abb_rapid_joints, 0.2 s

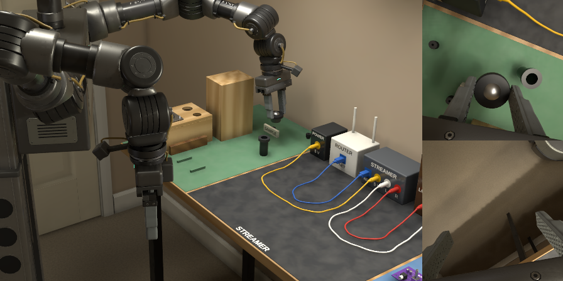R joints 18 129 -28 112 -70 32 101, 259 -626 1073, 0 0 -100, 0 100 0, 110. L joints 102 13 -114 62 -65 21 -93, 677 157 918, 11 -15 -98, -82 -57 0, 44. Torso joints 685. Camera 228 -1757 1782, 12 89 -44, 99 -13 0
T_ROB_R: MoveAbsJ [18.4,129.3,-28.2,111.6,-70.3,32.3,101.4], vmax, fine, tool0;
T_ROB_R: g_MoveTo 110.0;
T_ROB_L: MoveAbsJ [101.8,13.2,-114.0,61.8,-65.3,20.7,-92.6], vmax, fine, tool0;
T_ROB_L: g_MoveTo 43.9;
Set_torso [685.2];

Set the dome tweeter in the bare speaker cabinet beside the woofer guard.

T_ROB_R: MoveAbsJ [18.5,129.4,-28.2,111.7,-70.3,32.3,101.4], vmax, fine, tool0;
T_ROB_L: MoveAbsJ [105.7,18.8,-109.2,78.3,-69.2,16.7,-85.2], vmax, fine, tool0;
T_ROB_L: g_MoveTo 40.6;
